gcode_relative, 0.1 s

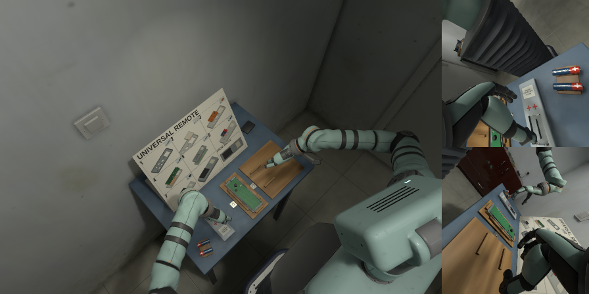R 429 -205 85, 32 3 -95, 29 95 13, 31, tips 13 10 91, 13 69 92, 5 37 62. L 434 106 76, 31 -6 -95, 82 52 24, 69, tips 13 1 105, 18 -80 106, 4 -81 105. Base. Camera 165 281 1126, 38 -32 -86, -68 -73 -3

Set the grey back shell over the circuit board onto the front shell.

T1 G91 G1 X0.2 Y-3.4 Z0.7 A-0.1 B0.1 C-0.5 S30.7
T2 G91 G1 X0.1 Y-0.6 Z-1.5 A2.5 B-0.2 C-7.3 S70.0
